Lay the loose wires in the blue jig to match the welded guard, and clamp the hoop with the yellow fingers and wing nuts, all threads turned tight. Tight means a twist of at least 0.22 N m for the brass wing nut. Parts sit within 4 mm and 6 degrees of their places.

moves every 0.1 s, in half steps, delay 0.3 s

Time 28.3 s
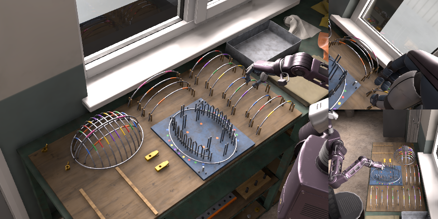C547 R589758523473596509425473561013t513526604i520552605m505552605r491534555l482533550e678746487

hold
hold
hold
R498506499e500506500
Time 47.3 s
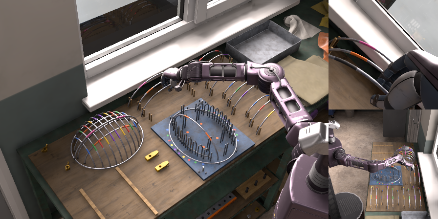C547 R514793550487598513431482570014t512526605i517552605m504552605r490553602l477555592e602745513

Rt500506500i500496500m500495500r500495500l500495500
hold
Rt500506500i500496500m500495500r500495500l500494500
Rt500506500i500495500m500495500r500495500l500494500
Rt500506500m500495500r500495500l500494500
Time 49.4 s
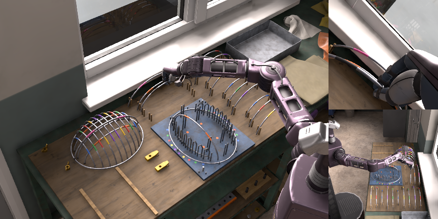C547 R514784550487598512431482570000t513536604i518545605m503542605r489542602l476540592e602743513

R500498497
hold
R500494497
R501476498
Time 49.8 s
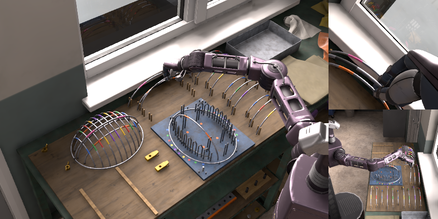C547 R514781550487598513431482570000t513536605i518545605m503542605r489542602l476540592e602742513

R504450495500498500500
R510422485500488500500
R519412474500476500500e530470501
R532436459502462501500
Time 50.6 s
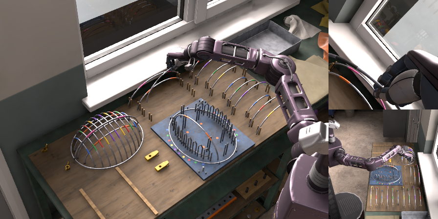C547 R519765543484598510416481551000t513536605i518545605m503542605r489542602l476540592e611737514

R544498440499440502500
R544500440499440502500
R544502440499440502500
R544500440499442502500
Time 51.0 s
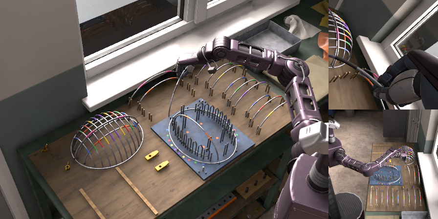C547 R528764532480598503403480514000t513536605i518545605m503542605r489542602l476540592e622741515

R544500440498442499500i499495498
R543500442498440499500
R543500442498440499500
R543506442499440502500i500497499l499500499
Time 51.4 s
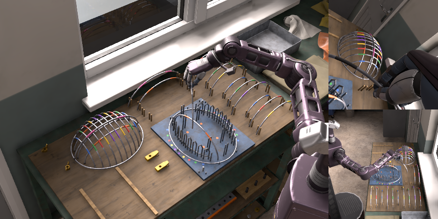C547 R537764520480598495406479474000t513536605i518545605m503542605r489542602l476540592e628744515

R541516443499442502500
R533550454498454499500l501500500
R522582467498468499500
R512588482498484499500l501500500
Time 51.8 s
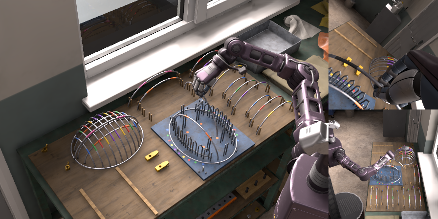C547 R545765509483598487424478439000t513536605i518545605m503542605r489541602l476540591e630746515

R506566492
R503534497l499500500
R500512497i500496499
Rl501500500
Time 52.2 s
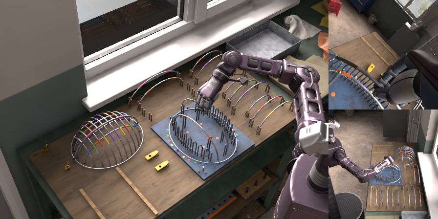C547 R548780505485598484433478429000t513537604i518545606m503542605r489541602l477540592e632749515

Rl501500500
Ri499495498
hold
R500498497499498502500
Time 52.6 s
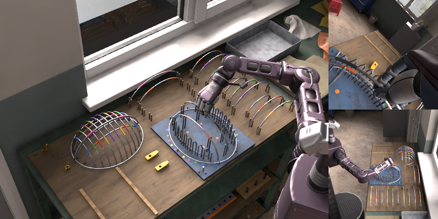C547 R548782505485598484433478429000t513537604i518545606m503542605r489541602l477540592e632749515

R499498502492494506500
R499500504485492511500
R500500503487494510500
hold
R500498497
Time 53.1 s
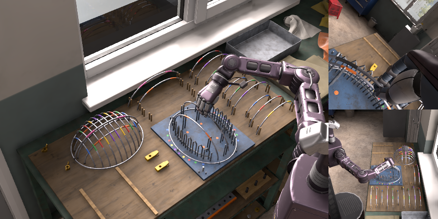C547 R548782505482596479436472428000t513537604i517545606m503542605r489541602l477540592e632750515

hold
hold
hold
hold
R500500497
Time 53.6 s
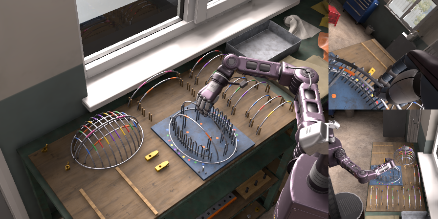C547 R548782505481595476438469428000t513537604i517545606m503542605r489541602l477540592e632750515

hold
hold
R503500497493496502500
R503500497488494505500
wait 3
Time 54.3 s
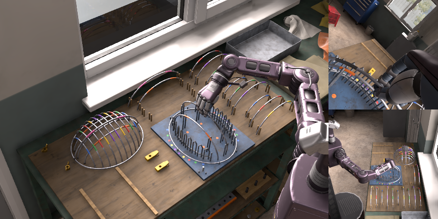C547 R548782505480594473439466428000t513537604i517545606m503542605r489541602l477540592e631751515

R500500497496498499500
R498504499491498498500
R498516499493498499500
R500528497
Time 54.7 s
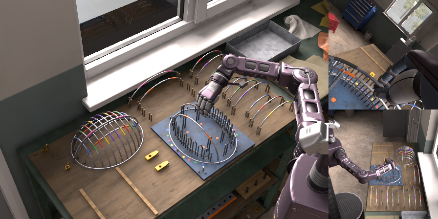C547 R548782505479593470441463428000t513537604i517545606m503542605r489541602l477540592e631751515

R500536497
R501534498
R500526497
R500518497
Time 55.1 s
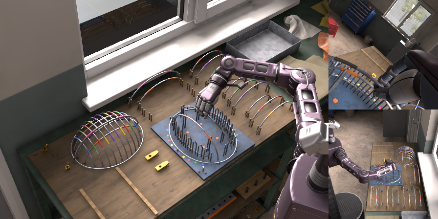C547 R548786505480592466441461429000t513537604i517545606m503542605r489541602l477540592e630752515

hold
hold
hold
R500500500t500503499i500498500
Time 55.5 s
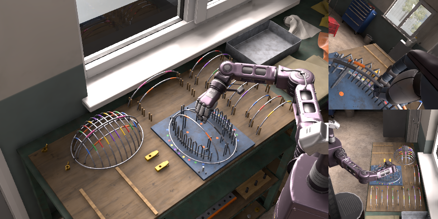C547 R548791505480592466441461429000t513537604i517545605m503542605r489541602l477540592e630753515

Rt501500500i500499500m500499500
Rt500498500i500502500m500502500r500502500l499502500
Rt500496500i500504499m500505500r500505500l500504500
R500498497t500491500i500509500m500510500r500512501l500513500
R500494497i500506500r500510500
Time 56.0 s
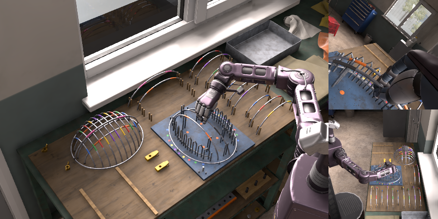C547 R548791505480592466441461429000t513535605i517545606m503542605r489541602l477540592e630753515

R503474500l500508500
R502454504500504500500r500502500l500504500
R492442516501516498500
R479444529501530498500
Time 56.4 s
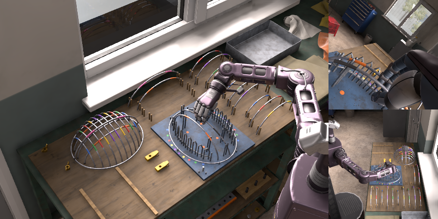C547 R548791505480592466441461429012t513528605i517553606m503551605r489552602l477552592e630753515

R466462544503542497500
R458484551501550496500
R455498554502554494500
R454500556504556495500
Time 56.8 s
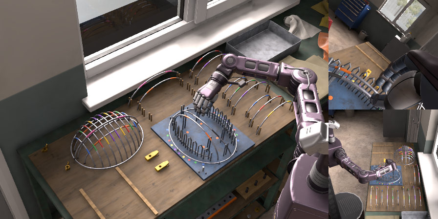C547 R546780510476592469432462438013t513526605i517552606m503552605r489553602l477555592e631751515

R454500556504556495500
R454500556504556495500
R453502554504556495500
R454502553504556495500
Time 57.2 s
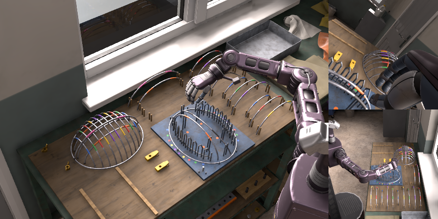C547 R537780521471594481412466466014t513526605i517552606m503552605r489553602l477555592e630750515

R454500553504554495500
R453500554505554497500e462478499
R451500556505556497500e454474499
R451500556504556495500
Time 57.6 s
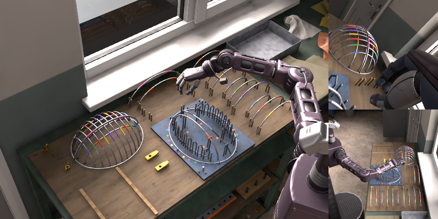C547 R528780533469595493405469501014t513526605i517552606m503552605r489553602l477555592e624749515

R453500554504556495500
R453500554505556494500
R454504553507554495500
R458510548505550497500
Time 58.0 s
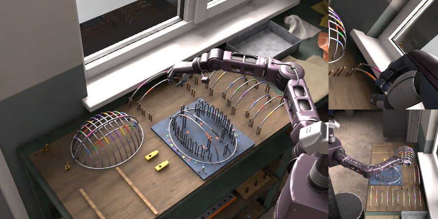C547 R518780545472596506411472536014t513526605i517553606m503552605r489553602l477555592e613745515

R468526536503536497500
R482536522503522497500
R494528508
R500510500503504500500
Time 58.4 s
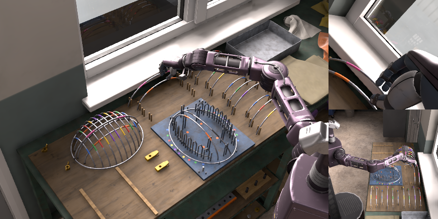C547 R509781556479596517428473564014t513526605i517553606m503552605r489553602l477555592e599744512

hold
hold
hold
Rt499499500i500502500
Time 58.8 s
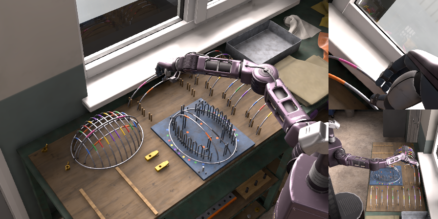C547 R508786558481596519432473568014t513526605i517553606m503552605r489553602l477555592e596745511

Rt499491501i499511502m500494495r500496498l501499499
Rt500479502i498524502m501485480r501485487l503490495
Rt500469499i496530498m502484466r502481471l506478481
Rt500472497i496524496m502492466r502488462l505480469
Rr501497470l501491468
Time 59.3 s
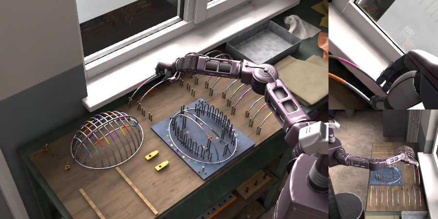C547 R508786558481596519432473568025t512517606i517565608m504544598r489546598l478551590e596745511

Rt500492498r500501484l500499480
Rm500500497
Rr500500497l501500496
R502486494500498500500t500511501i500488501l500500497
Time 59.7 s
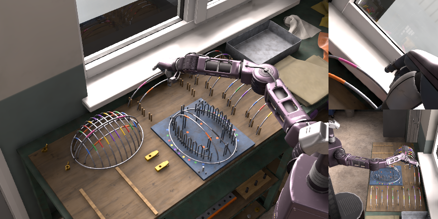C547 R508786558481596519432473568059t512490603i513588604m506536564r492534558l482533555e596745511

R506466489500494500500
R519458474501482498500t500514500i500487500e535476508
R535468451501466498500t500511500i500488500e565484515
R548482433500454497500t500513500i500487500
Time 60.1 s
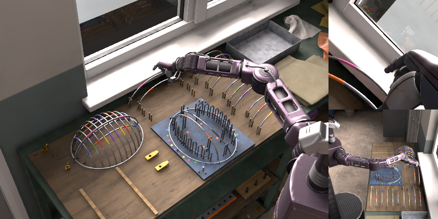C547 R508783558481596519431473567047t512498605i513578605m506536563r492534555l482532551e597744512

R554492425501446496500t500514500i500487500
R552496424501444496500t500511500i500488500
R554498422501444496500t500509500i500489500
R552496421500444497500t500509500i500495500
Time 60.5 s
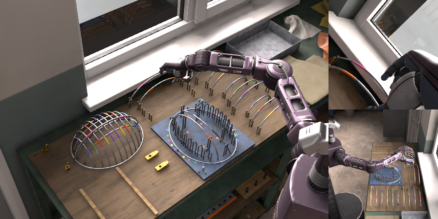C547 R516779547478597514415474545024t512513605i513563605m506536563r492534555l482532550e611743515

R554496422498444496500t500503500i500499500
R554496422498442496500t501504499i501494499m500501499r500500499l501501499
R554498422501442496500t500503500i500498500m500501500r500499500
R551498423501444496500t500503499i500497499l500500499
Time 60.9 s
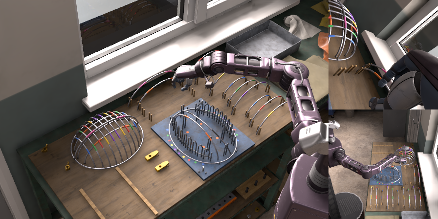C547 R527779531477597507403476510009t512523605i513555605m506536563r492534555l482532550e625746515

R551498423499444494500t500501500i500501500r500500501l500499500
R550500424498444496500t500502499i500497499r500501500
R548500426500446497500t501504499i501495499m500500497r500500498l500500498
R541508438500456497500t500504499l501500498
